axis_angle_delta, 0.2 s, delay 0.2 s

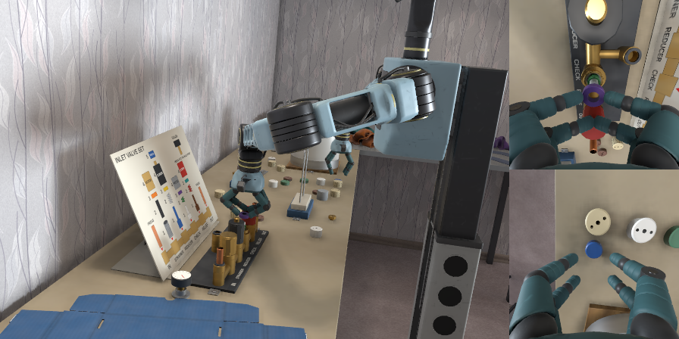R 232 -683 851, 0 0 -100, 99 17 0, 42, tips 19 -29 131, 19 29 131, -19 28 131, -19 -29 131. L 435 116 891, 3 -5 -100, 100 -1 3, 22, tips 19 18 109, 19 -20 109, -19 -7 108, -19 7 108. Base. Camera 165 1326 1348, 20 -95 -25, -97 -22 7

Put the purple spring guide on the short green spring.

right position: 0.1 0.2 0.0; gripper: 4.3; thumb: 0.0 0.0 0.0; index: 0.0 0.0 0.0; middle: 0.0 0.0 0.0; ring: 0.0 0.0 0.0
left position: 0.0 0.0 0.0; gripper: 0.7; thumb: 0.0 -0.2 -0.1; index: 0.0 0.4 -0.2; middle: 0.0 0.1 -0.1; ring: 0.0 -0.1 -0.1
base: 0.0 0.0 0.0
